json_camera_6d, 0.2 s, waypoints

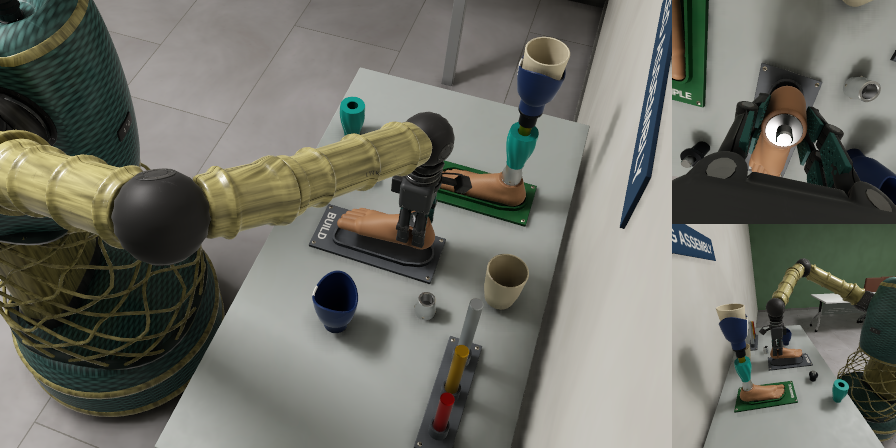R 148 2 1371, 0 60 80, -36 75 -56, 46. Base. Camera 1192, 0 -60 -80
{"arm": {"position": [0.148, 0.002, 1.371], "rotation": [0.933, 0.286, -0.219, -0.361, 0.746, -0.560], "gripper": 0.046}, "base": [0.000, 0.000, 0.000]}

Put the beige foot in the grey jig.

{"arm": {"position": [0.146, 0.016, 1.393], "rotation": [0.932, 0.289, -0.218, -0.362, 0.745, -0.560], "gripper": 0.036}, "base": [0.000, 0.000, 0.001]}
